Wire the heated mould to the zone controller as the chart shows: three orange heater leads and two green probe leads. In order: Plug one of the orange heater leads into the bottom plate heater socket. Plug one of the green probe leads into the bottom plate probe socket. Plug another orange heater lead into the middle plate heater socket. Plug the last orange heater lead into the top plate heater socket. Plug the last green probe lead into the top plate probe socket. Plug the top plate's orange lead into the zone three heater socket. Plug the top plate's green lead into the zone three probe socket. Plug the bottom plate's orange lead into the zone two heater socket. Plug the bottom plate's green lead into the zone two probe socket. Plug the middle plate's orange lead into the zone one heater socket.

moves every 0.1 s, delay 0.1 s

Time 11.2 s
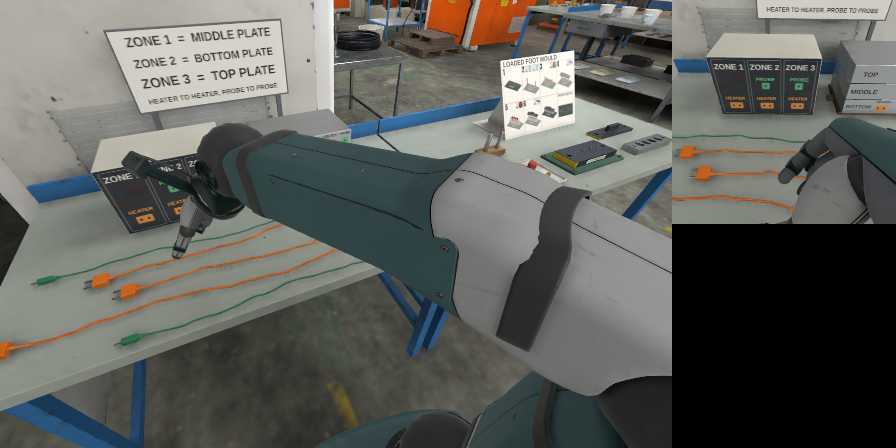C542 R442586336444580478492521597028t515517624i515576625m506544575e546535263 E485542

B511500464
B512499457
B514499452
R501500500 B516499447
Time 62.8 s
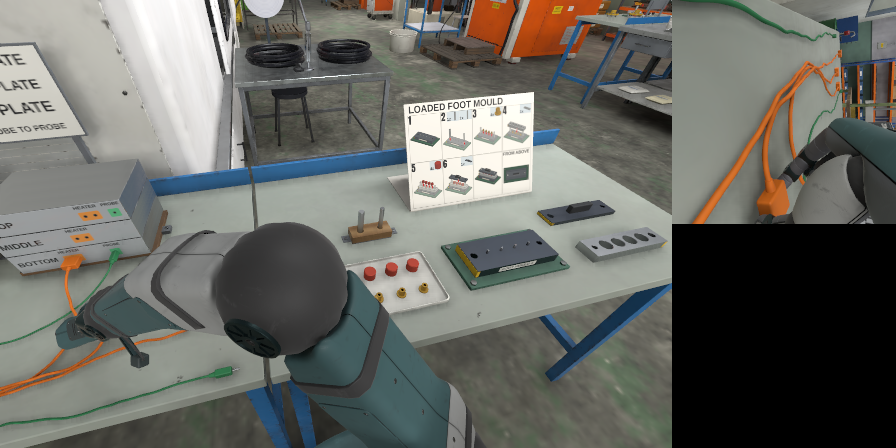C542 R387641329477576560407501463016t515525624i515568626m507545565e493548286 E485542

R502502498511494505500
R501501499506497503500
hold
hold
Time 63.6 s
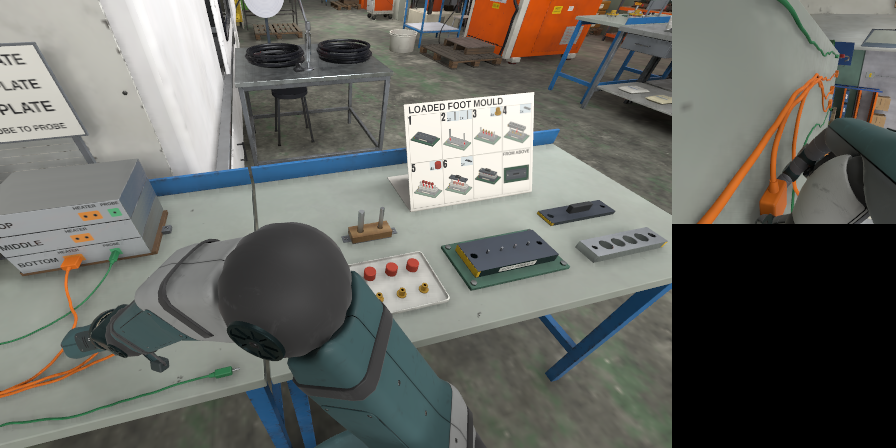C542 R387641328466564569411502455016t515525624i515568626m507544565e494548285 E485542

R493475505500501500500t500511498i501488497m500501498
R491472508499501499500
R481471517498503498500t501511497i502489497
R471472526497504497500
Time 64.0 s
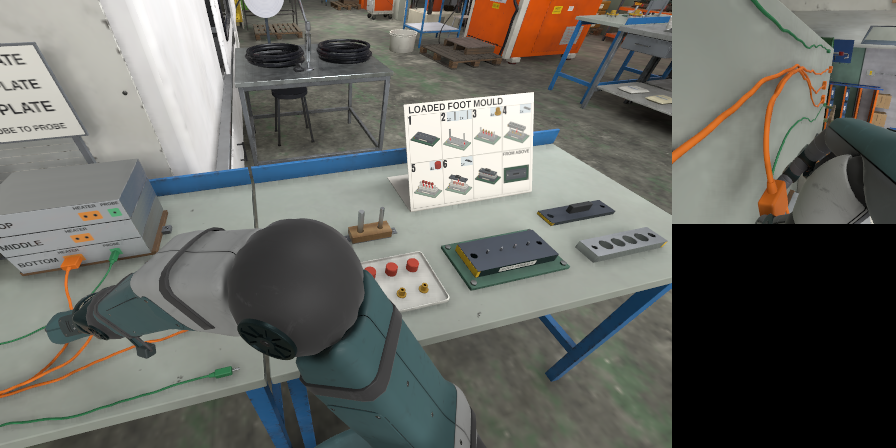C542 R383631331468565569410502456016t514525624i515567626m507545563e496546285 E485542

R465477531496505497500
R464482531495505497500t501514497i502487497
R466486529496505497500t502516496i502484496
R469489526497504498500t502519495i502482495
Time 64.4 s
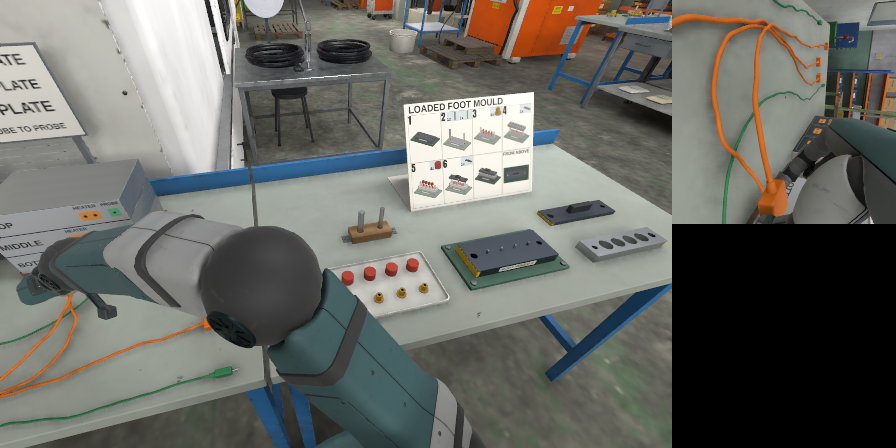C542 R370622343476571566408504462016t514525624i516567626m507545563e487553290 E485542

R478493519498502499500t502521494i502479493
R486497512t502523493i503477492
R491499508t503525492i504476491
R494499506500500501500t502518495i503483495
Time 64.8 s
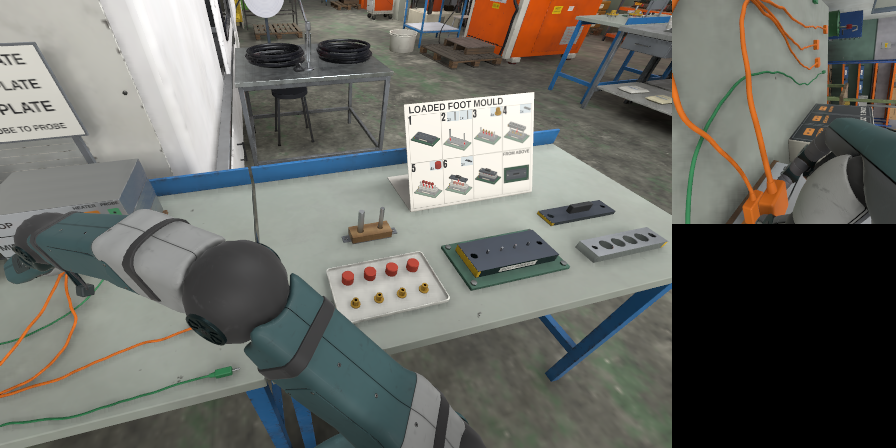C542 R361620350479573565407505465015t514525624i515566625m507545563e479562295 E485542

R496499503t501511498i502490498
R499499501
hold
Ri501489497
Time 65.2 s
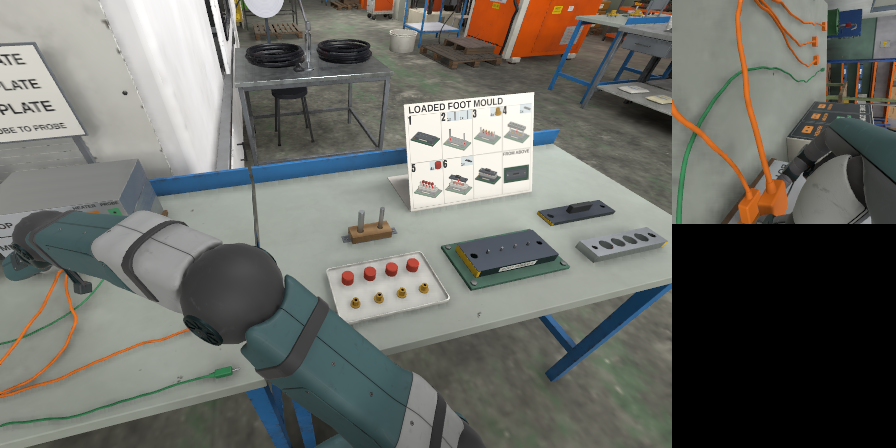C542 R360620352479573565406505465016t514525624i515567626m507545563e477564296 E485542

R500500501500500500500
R501500508500501500500
R502500515500502499500
R502500518500502499500
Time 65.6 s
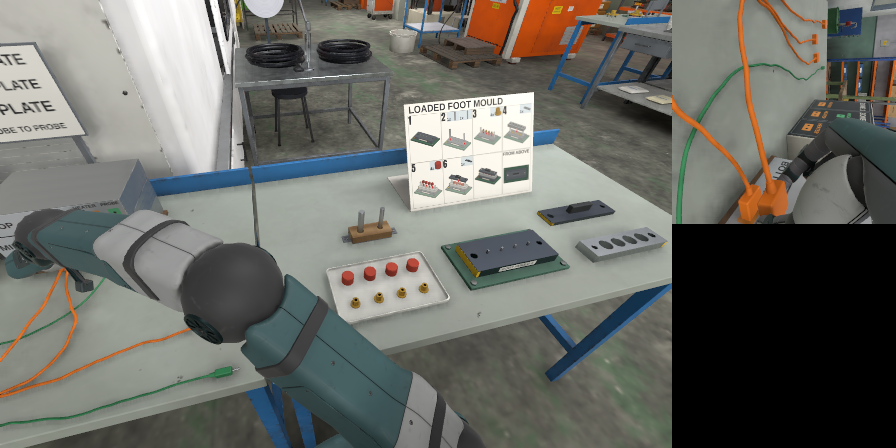C542 R360620354480573566406505466016t514525624i515567626m507545563e477565296 E485542

R502500517500502499500
R500499514
R499500512500501500500
R497501510500501500500
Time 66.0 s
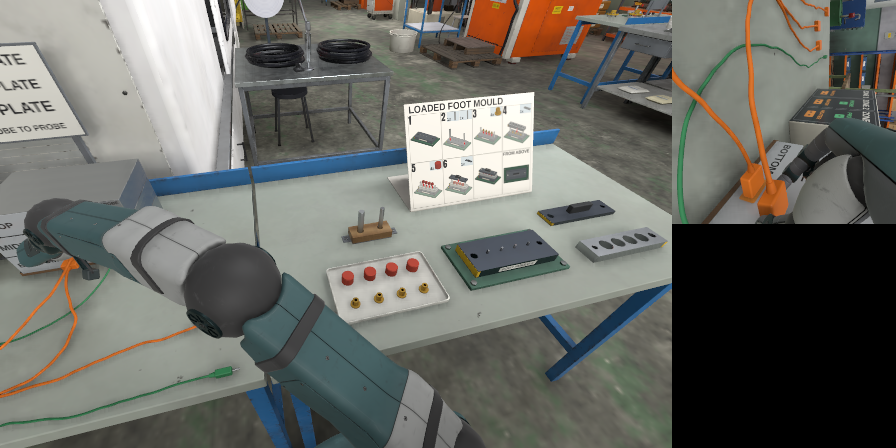C542 R360620360483573566405506468016t514525624i515567626m507545563e476568299 E485542

R496501508
R497499508
R498497508500501500500
Rt501513497i502488497
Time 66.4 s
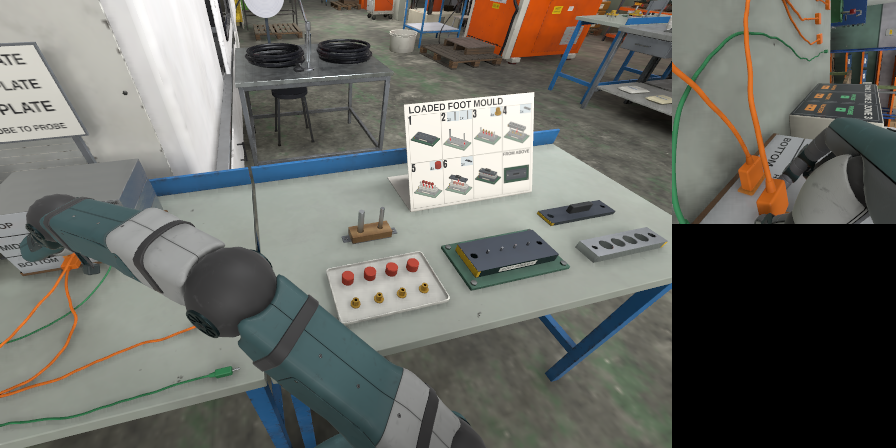C542 R359620363484573566405507469016t516525624i515567625m507545563e474571301 E485542

Rt500516496i502486496
R500500502t499518495i502483495
Rt499520494i503481494
Rt499522493i503479493
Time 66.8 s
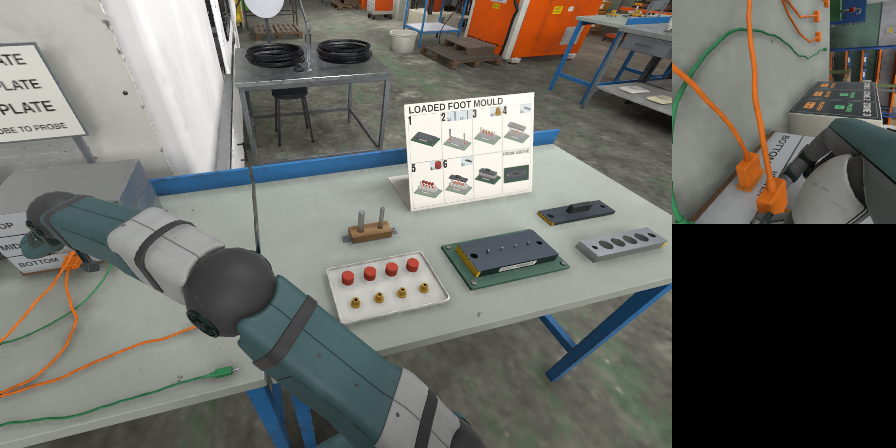C542 R359620364484573566405506470016t517525624i515567625m507545563e473572302 E485542

Rt499525492i504477492
Rt500529489i505472489
R500499504t502537484i507464483
R500499506t501538483i506463482
R499500508i506462481
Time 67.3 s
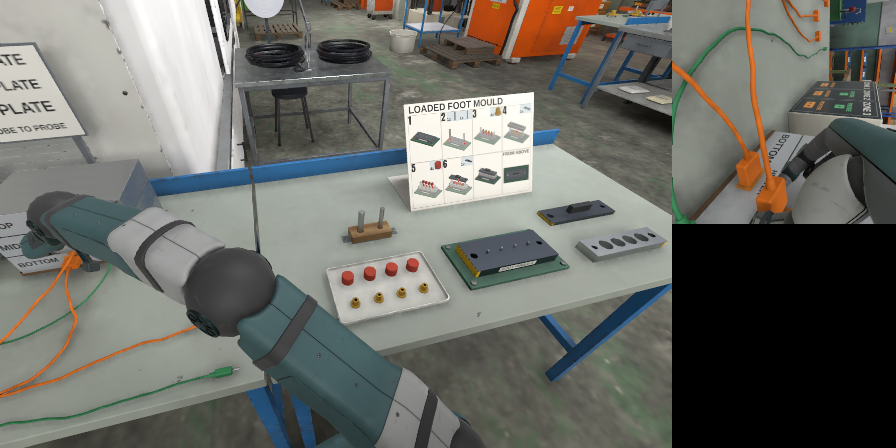C542 R359619364484573566405506470014t518527624i516567625m507545563e473572302 E485542

R499500510500501500500
R499500510
R499501510
R499501510
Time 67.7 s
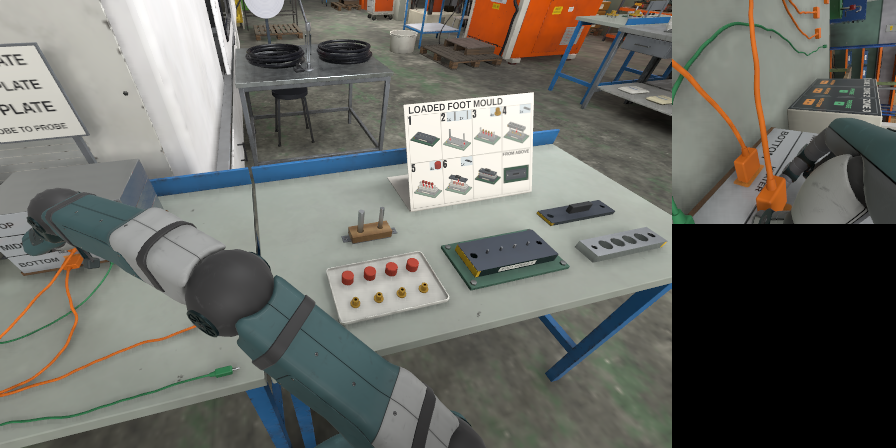C542 R359619366485573566405507471014t518526624i516566625m507545563e472574303 E485542

R499500511501501501500
R499500512t502538483
R499501511
hold
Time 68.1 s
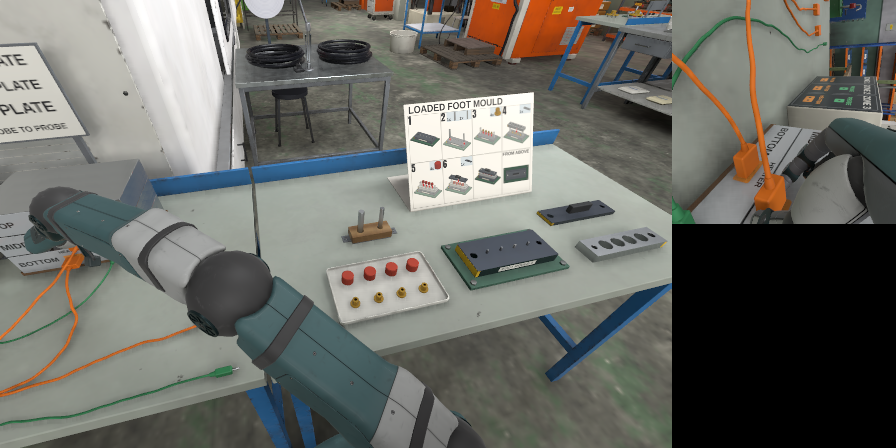C542 R358619368485573567405506471014t520526624i516566625m507545563e472575304 E485542

hold
R500502510
hold
R500502509t498529489i504471488
R501502506t499510497i501489497
R502503502t499499500i498501500
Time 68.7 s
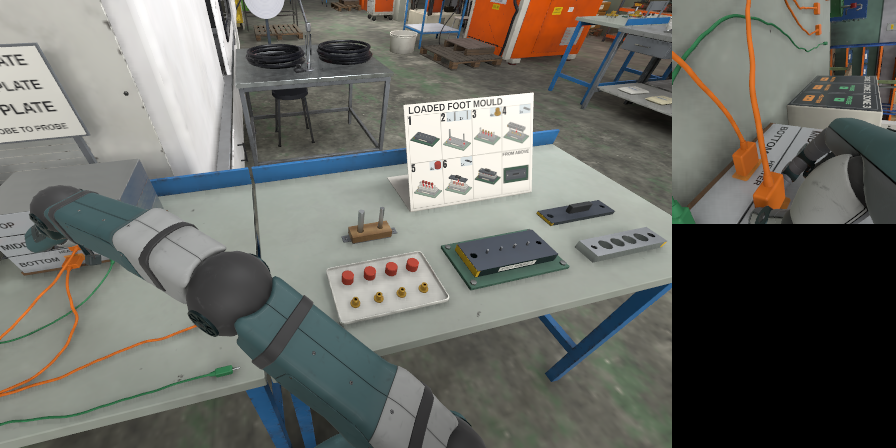C542 R358619368485573567405507471014t522526624i517566625m507545563e471576305 E485542

R501503500500500500500t499496500i499502500
R501502499t499494500i499503500
R502501494500499500500t497491501i500506500m500499505
R503500486500498500500t495495501i499507500m500498507
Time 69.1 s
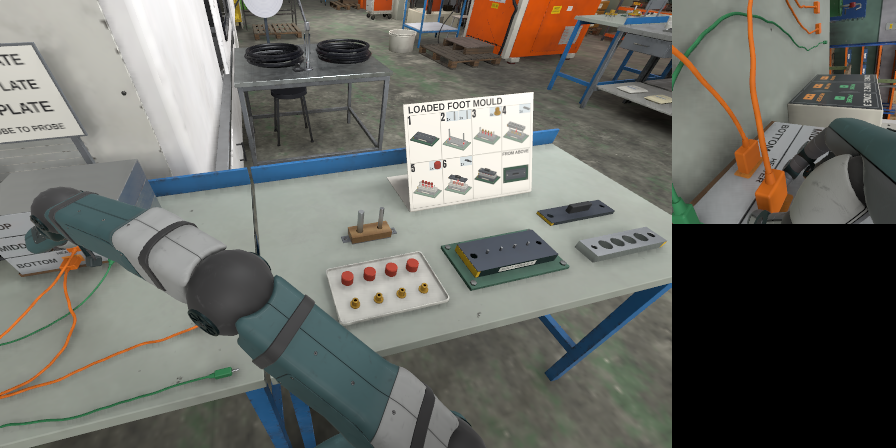C542 R359620367485573567405506471020t522523624i516570625m507545563e472575303 E485542

R504500482i499503500m499498507
R504500483500498500500t497501500m499500506
R503500490t498501500i500498500m500500505
Ri500499500
